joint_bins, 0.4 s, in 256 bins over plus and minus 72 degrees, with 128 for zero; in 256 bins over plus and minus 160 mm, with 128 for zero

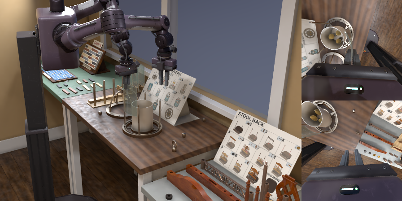R joints 128 52 -132 97 -77 21 86, 500 -335 367, 1 0 -100, 68 -73 0, 18. L joints 114 -10 -116 96 -58 21 -55, 371 -106 281, 0 0 -100, -95 -32 0, 5. Torso joints 926. Base. Camera -79 -1969 990, 28 88 -38, 95 -30 0

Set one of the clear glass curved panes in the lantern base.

127 128 128 128 129 127 128 41 105 123 119 116 130 112 121 0 131 128 128 128
